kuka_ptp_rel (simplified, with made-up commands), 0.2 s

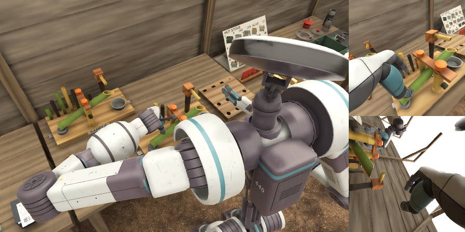R joints -16 26 4 122 -21 35 2, 496 -230 1037, 99 17 3, -14 69 71, 40, tips 22 27 153, 30 88 154, 6 88 155. L joints 53 68 -69 139 27 -59 79, 472 154 969, 1 -27 -96, -99 9 -4, 56, tips 21 -20 153, 30 -96 155, 6 -96 155. Torso joints 551. Base. Camera -297 423 1985, 60 -26 -76, -39 -92 1

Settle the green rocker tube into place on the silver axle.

R: GRIP(40.8)
L: PTP_REL {A1 -2.71, A2 -3.04, A3 0.65, A4 -0.15, A5 -4.56, A6 -5.70, A7 8.05}
L: GRIP(56.1)
